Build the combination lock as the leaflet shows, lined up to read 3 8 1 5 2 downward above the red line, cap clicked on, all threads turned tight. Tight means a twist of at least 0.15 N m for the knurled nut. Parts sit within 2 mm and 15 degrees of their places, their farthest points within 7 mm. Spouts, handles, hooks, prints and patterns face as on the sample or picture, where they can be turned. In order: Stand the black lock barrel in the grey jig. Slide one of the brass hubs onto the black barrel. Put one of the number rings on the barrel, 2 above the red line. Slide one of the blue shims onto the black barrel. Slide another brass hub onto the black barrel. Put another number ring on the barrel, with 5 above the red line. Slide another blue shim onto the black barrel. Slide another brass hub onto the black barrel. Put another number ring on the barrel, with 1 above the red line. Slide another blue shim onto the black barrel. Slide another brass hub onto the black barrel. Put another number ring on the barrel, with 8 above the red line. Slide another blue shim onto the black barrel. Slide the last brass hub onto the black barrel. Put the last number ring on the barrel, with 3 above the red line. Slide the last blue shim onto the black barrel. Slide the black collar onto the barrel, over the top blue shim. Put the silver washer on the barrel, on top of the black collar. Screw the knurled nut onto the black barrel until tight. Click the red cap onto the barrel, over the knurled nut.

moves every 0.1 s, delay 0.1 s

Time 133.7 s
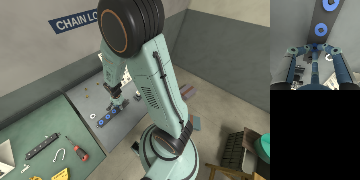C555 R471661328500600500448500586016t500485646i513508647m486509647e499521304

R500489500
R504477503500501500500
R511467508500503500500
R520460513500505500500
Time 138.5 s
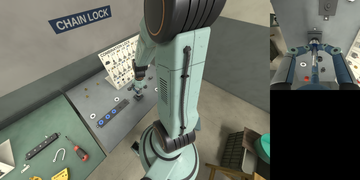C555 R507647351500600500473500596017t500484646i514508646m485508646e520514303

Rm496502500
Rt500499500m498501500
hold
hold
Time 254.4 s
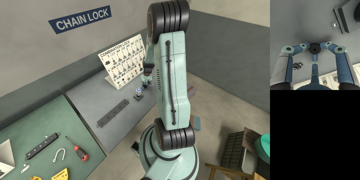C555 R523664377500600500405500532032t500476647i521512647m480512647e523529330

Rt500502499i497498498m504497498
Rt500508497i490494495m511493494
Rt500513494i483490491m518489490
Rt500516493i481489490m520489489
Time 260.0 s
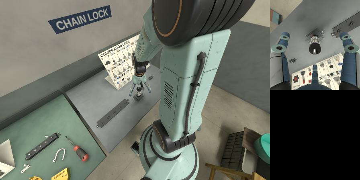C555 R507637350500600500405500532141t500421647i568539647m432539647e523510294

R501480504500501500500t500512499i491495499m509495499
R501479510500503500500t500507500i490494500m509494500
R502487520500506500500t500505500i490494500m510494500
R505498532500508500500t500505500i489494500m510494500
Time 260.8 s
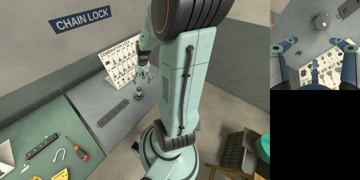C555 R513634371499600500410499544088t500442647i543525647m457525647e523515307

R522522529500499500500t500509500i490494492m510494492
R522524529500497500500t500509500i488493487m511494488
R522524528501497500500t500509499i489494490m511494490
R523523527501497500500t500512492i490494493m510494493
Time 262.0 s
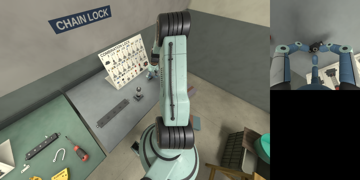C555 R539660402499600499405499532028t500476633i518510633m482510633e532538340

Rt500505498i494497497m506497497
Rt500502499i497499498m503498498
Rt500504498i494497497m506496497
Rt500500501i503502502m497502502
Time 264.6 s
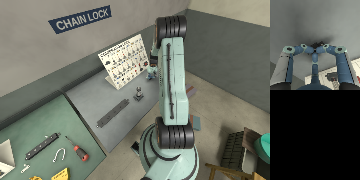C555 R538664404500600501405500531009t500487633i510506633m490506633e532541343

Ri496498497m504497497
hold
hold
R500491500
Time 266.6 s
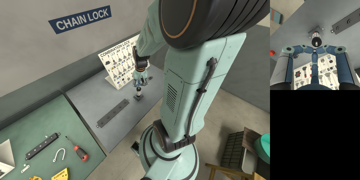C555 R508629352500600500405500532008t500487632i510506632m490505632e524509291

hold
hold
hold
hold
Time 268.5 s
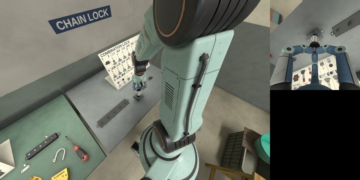C555 R507636351500600500405500532007t500487632i510505632m490505632e523510294

R500503500
R500506500
R500507500
R500505500
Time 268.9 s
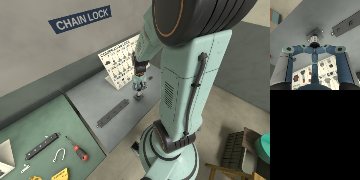C555 R507637351500600500405500532007t500487632i510505632m490505632e522511296

R500503500t500504497i498496498
R500501500
hold
hold
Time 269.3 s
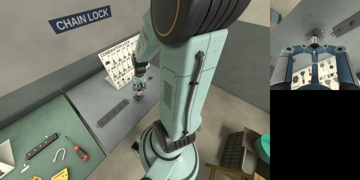C555 R507638351500600500405500532007t500487632i510505632m490505632e522511296

Rt500502500i500499501m500499501
Rt500487510i513507511m487507511
Rt500465517i536521518m463521518
Rt500442516i549530516m449530516
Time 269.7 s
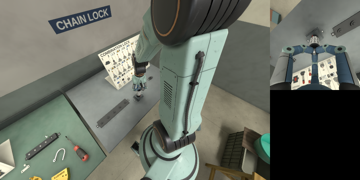C555 R507638351500600501405500532012t500485635i512505636m488506636e522510295

Rt500444511i548530512m446532510
Rt500464499i533521498m466521497
Rt500482496i519511495m483510495
Rt500490497i511506496
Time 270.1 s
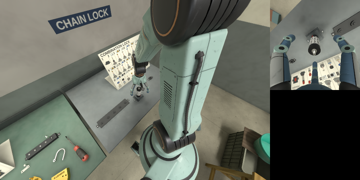C555 R507639351500600500405500532133t500426649i562536649m434538649e522511296

hold
R500495501t500511500i491495500m510494500
R500487501t500516500i490494500
R498479500t500513500i491495500m510495500
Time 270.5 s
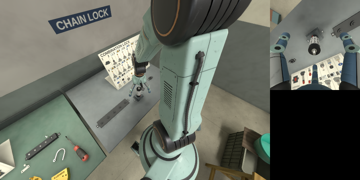C555 R507637351500600500405500532134t500425647i565537648m435537647e523510294

R494474499500500499500t500507499i492495499m509495499
R483476497501499497500t500504499i491495499m509495499
R467483496503497495500t500504500i491495500m509495500
R455490496504496493500t500505500i490494500m510494500
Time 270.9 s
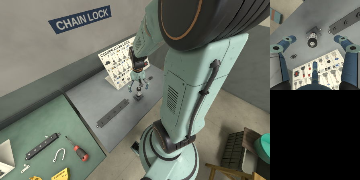C555 R503628350502600501405502532111t500436647i555532647m446531647e524509289

R449496497504495493500t500507500i489494500m511494500
R445502500504494493500t500508500i490494500m510494500
R445506503505494493500t500508500i490494500m510494500
R446509505505493493500t500508500i490494500m510494500
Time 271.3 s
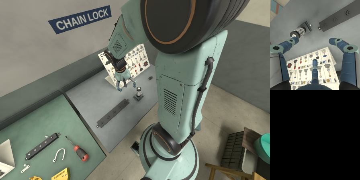C555 R483625349513599508404511525088t500443647i543525647m457525647e517511292

R448511507504493493500t500508500i490494500m510494500
R449512510503492493500t500509500i489494500m510494500
R448514512504492493500t500512500i489494500m511494500
R450515515504491493500t500512500i489494500m511494500
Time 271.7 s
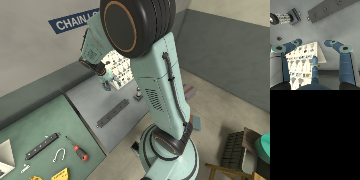C555 R459629353524596516404521516064t500453647i532518647m469518647e499519300

R452516519503491493500t500512500i489494500m511494500
R456517523503491493500t500512500i489494500m511494500
R461517526502491493500t500512500i495497500m505497500
R466516528502490494500t500512500i495497500m505497500
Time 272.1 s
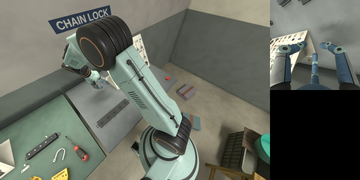C555 R439636361532592524405532504035t500468647i519511647m481511647e481534307

R470516531501490494500t500512500
R476515532501490494500t500502499i494496498m506496498
R481515534501490494500t500504500i498499500m501499500
R486513534500490494500t500503499i496498498m504498498
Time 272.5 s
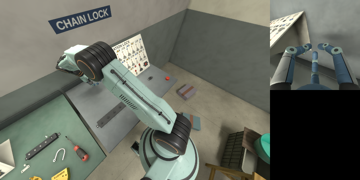C555 R425642374538588530410542491018t500481647i514508647m486508647e469553314

R490512534499489494500t500507498i493496497m506496497
R493511533499489495500t500501500i499500500m501500500
R496510532499490495500t500500501i503502501m497502501
R499509530499490496500
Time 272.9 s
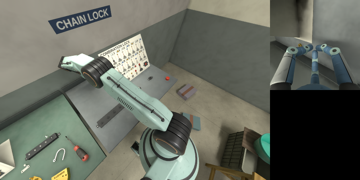C555 R420648391540585535417550475009t500485646i509506645m490506645e463576322

R501508527499490496500
R503506524499490496500
R505506523498491496500
R507505521498491497500
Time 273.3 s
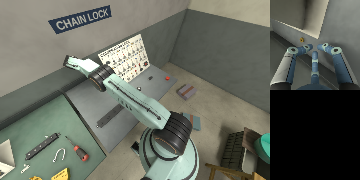C555 R421651402540583539425554462016t500484647i514508646m487508646e463588327

R507505519498491497500
R508502518498491497500
R509504518498492497500
R510503517498492497500
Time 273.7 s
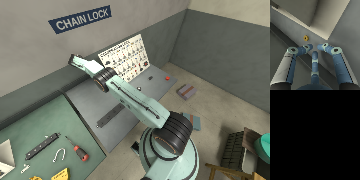C555 R424653411539582541434556451016t500484647i514508646m486508646e466591330

R510503515498492498500
R510502514498492498500
R510502514498492497500
R510502513499492498500
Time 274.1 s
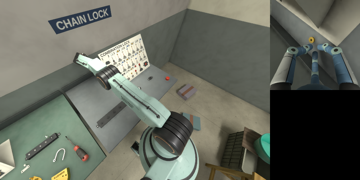C555 R429654418537582543443557441016t500484647i514508646m486508646e468589333

R508501510499494498500
R505500506499497499500
hold
hold
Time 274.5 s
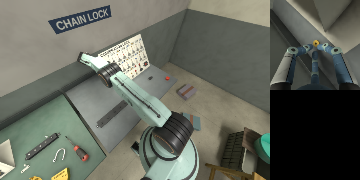C555 R431655421536582544448557436016t500484647i514508646m486508646e470587334

hold
hold
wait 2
R503500504502499498500
R507501508505499496500
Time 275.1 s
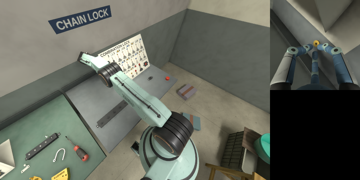C555 R432655422537581546449558437016t500484647i514508646m486508646e470587334

R511502511507500494500
R512503513508500493500
R512506513509500493500
R511508512508500493500
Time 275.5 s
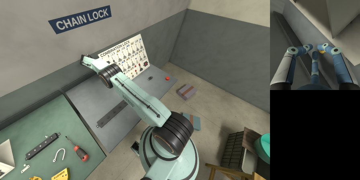C555 R437656428544571554455570444016t500484647i514508646m486508646e470591335

R507510508505500495500
R503512504503500497500
R501512500501500500500
R498510498
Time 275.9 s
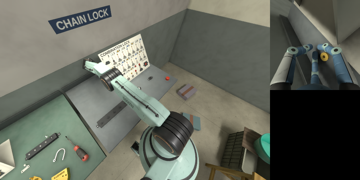C555 R440660430548566558459575448016t500484647i514508646m486508646e470597335

R496505496498500503500
R494502494495500504500
R492499491493500506500
R489500488492500507500
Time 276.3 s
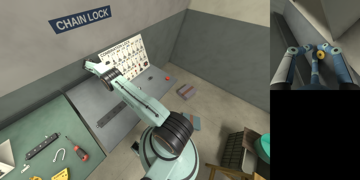C555 R437662428544571554455570444016t500484647i514508646m486508646e470597335

R487499486491500508500
R486500485491500508500
R486500485491500508500
R485500483490500509500m501502501
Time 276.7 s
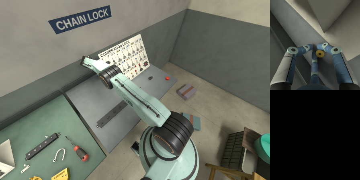C555 R431662421534584543447555435016t500484647i515506646m486506646e470590335

R485500483490500509500
R485500483490500508500
R485501482490500507500i498503501
R485501482491499507500i498503501m502502500
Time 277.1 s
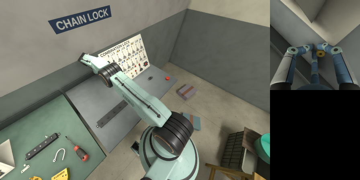C555 R424662414524592532442540429016t500484647i515506646m486507647e470588335

R486501483491500508500i498503501
R487500483491500508500m501503500
R487500483491500507500
R487501483491500506500i500503500
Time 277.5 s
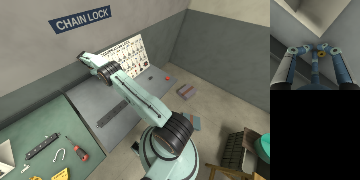C555 R417662405512598518439522424015t500484647i513508647m487509647e470584334

R489502484492500506500
R490501486493500505500
R492501489494500504500i501502500m500501500
R495501493496500503500
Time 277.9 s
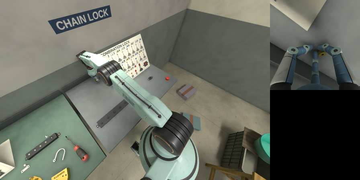C555 R412663398504600508438509422016t500484647i512509647m487509647e470584334

R498500497i501500500m499500500
R499500499499500500500
Ri501499500m499499500
Ri501499500
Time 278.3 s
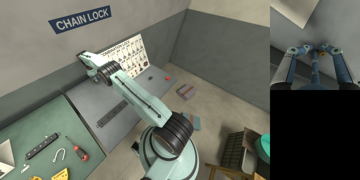C555 R412663398503600506438507422016t500484647i513509646m487509647e470585334

Ri500499500
Ri500499500
hold
hold
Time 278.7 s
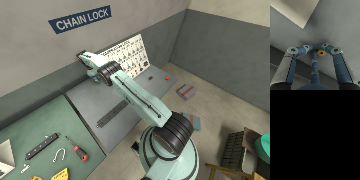C555 R412663398503600506438507422016t500484647i514508646m486508647e470585334

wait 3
Rt500488500i510506500m490506500
Rt500487500i511506500m489506500
hold
Ri505503500
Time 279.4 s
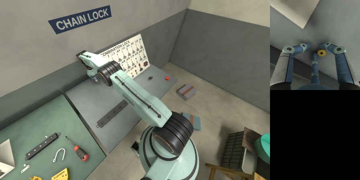C555 R412663398503600506438507422035t500473647i521512646m479512646e470585334

Ri503502500m497502500
hold
hold
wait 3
R499500498500500501500i500500501
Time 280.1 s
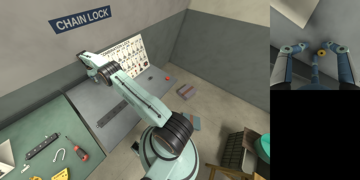C555 R412663398503600506438507422042t500471647i525514646m475515646e470585334

R497500495499500502500
R494500493498500503500
R493500492498500503500
R494500493499500503500
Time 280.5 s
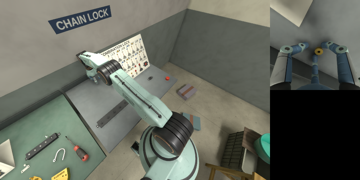C555 R410663395500600504438503422042t500471647i525514647m475515646e470582334

R495500494499500502500
R497500496499500502500i501501500
hold
R500500500500500500500
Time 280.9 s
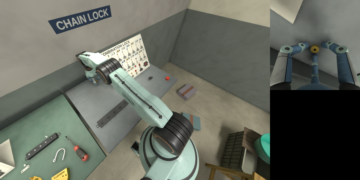C555 R408663393497600503438500422042t500471647i525514647m475515646e471580333

hold
hold
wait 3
R499501500
R499502500
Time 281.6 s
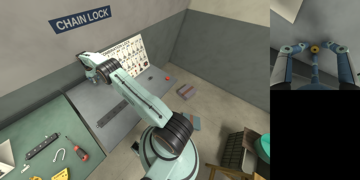C555 R408663393497600503437500422042t500471647i525514647m475515646e470580333

Ri499500500
hold
hold
Rt500512500i489495500m510494500
hold
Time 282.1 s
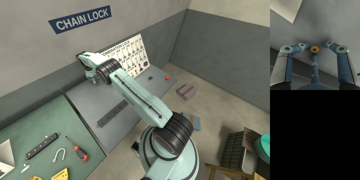C555 R408663393497600503438500422042t500471647i525514647m475515646e470581333

Rt500508500i490495500m510494500
Rt500501500m505497500
Rt500504498i497498498m503498498
Rt500509496i492495495m508496495
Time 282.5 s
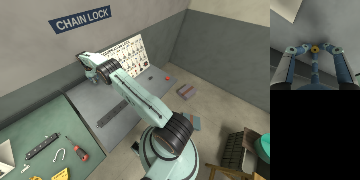C555 R408663393497600503438500422022t500480647i516510647m483509647e470581333

Rt500513494i487492492m513493492
Rt500513494i486491492m514493492
Rt500512495i487491493m513493493
hold
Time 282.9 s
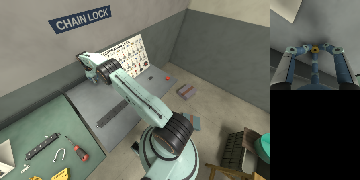C555 R408663393497600503437500422020t500483646i515510646m485509645e470581333

hold
R500493500
R500486500
R501482497499500500500
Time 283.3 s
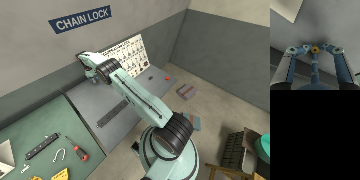C555 R408661393497600503437501422020t500483646i515510646m485509645e471580333

R504482493498501499500
R507482487498501498500
R511483480498501498500
R517483474
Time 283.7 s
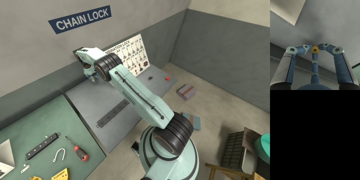C555 R410654389499600501437500423020t500483646i515510646m485509645e472572331

R523481469500499499500
R532479466500496499500
R538478466499494499500
R542479469499492500500
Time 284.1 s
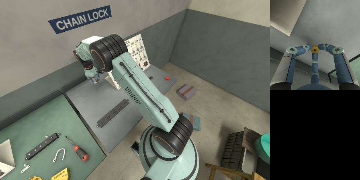C555 R424644373500600500440500420020t500483646i515510646m485509645e481544321

R545479472499491500500
R546481476499490499500
R547482480499489499500
R551483483499489499500
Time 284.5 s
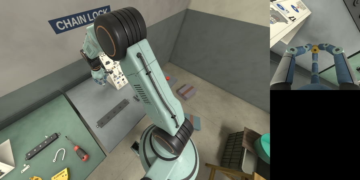C555 R441637363499600500451500413020t500483646i515510646m485509645e492530313

R553484485499488499500
R556485488499487499500
R557485490500487499500i488490493
R557487491500487499500
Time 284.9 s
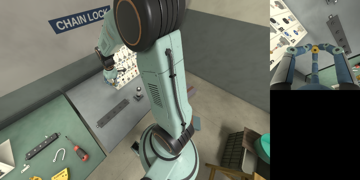C555 R465630356499600500468500405020t500483646i515510646m485509645e506518304

R558488492499487499500
R559490493499487499500
R555491494499487499500
R549492495500489499500
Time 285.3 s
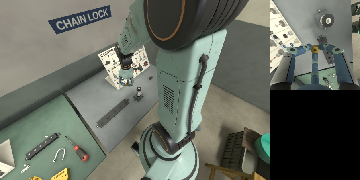C555 R493625352499600500489500401020t500483646i516509646m485509645e522509291

R541494496500491499500
R529496497499493499500
R518498499499496499500
R509499500500498499500
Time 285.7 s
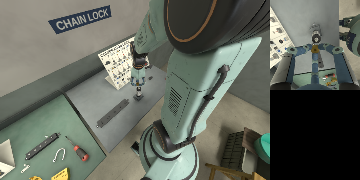C555 R506623350499600500500500400020t500483646i516509646m485509645e525508286

hold
hold
R500500501500500499500
hold
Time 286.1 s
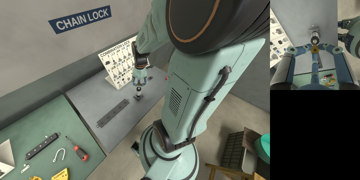C555 R507623350500600500500500400020t500483646i516509646m485509645e525508285

hold
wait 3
R500506499503500501500
R500512499505500501500
R501515499504500501500
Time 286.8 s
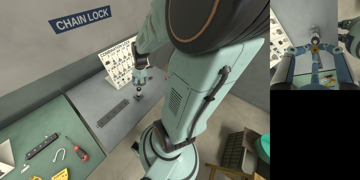C555 R507624350500600502500502400020t500483646i516509646m485509645e526508285

R501516500
R500513500
R500509500
R500505499
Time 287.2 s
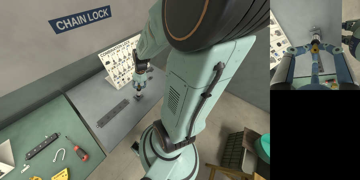C555 R507631350499600505500505400020t500483646i516509646m485509645e524508289

hold
hold
hold
R500500500500505500500
